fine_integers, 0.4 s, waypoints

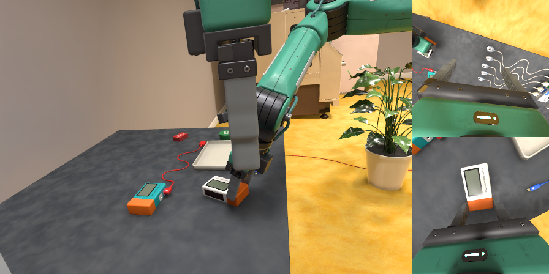R 689 -145 37, 31 -17 -93, -46 -89 1, 59. L 656 130 279, 0 0 -100, 0 100 0, 110. Camera 649 375 367, 18 -92 -35, -98 -15 -12
68929,-14498,3709,29108,-7145,5364,5936,65573,12978,27901,23,-31400,-12,11000

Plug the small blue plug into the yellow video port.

68911,-14272,3709,29350,-7119,5214,8437,65684,13058,27999,13,-31403,-10,11000
